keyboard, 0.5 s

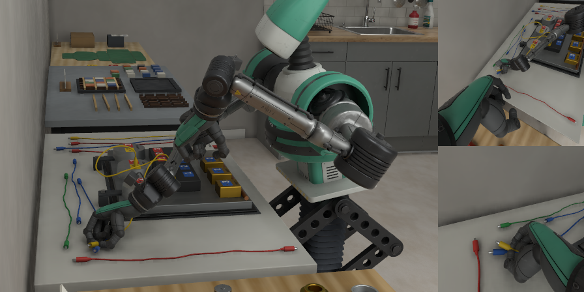R -257 684 1405, -26 85 -46, -87 0 49, 0, tips 18 38 104, 19 54 106, 7 45 63, -10 42 56, -22 42 51. L -3 421 1292, 37 90 22, 86 -25 -44, 11, tips 17 -28 107, 18 -66 108, 6 -43 74, -10 -40 66, -21 -39 59. Base. Camera 680, 1 29 96, 100 -4 0

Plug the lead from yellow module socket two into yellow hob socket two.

R> z14 thumb -1 -17 5 index -3 20 5 middle -1 -1 8 ring 0 -1 8 little 0 -2 7
